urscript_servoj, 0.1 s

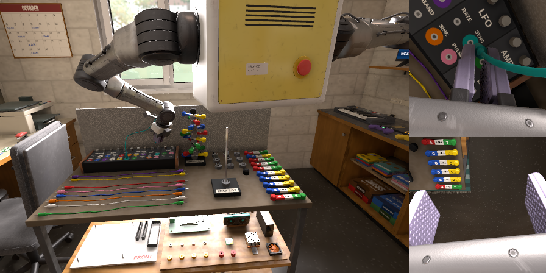R joints 122 84 -109 125 99 -98 40, 366 -420 471, 0 0 -100, 0 -100 0, 94. L joints 75 40 -118 104 38 -71 126, 503 253 141, 39 28 -88, 63 -78 4, 10. Torso joints 509. Camera -514 268 528, 91 -23 -36, -25 -97 -1
servoj([2.1215, 1.4740, -1.9089, 2.1752, 1.7326, -1.7153, 0.7027]) # right
rq_move(0) # right
servoj([1.3119, 0.7004, -2.0525, 1.8124, 0.6618, -1.2308, 2.1939]) # left
rq_move(227) # left
set_torso([0.509])

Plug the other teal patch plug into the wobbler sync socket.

servoj([2.1213, 1.4742, -1.9090, 2.1751, 1.7323, -1.7144, 0.7024]) # right
servoj([1.2443, 0.6735, -2.0530, 1.7463, 0.6079, -1.1997, 2.2119]) # left
rq_move(255) # left
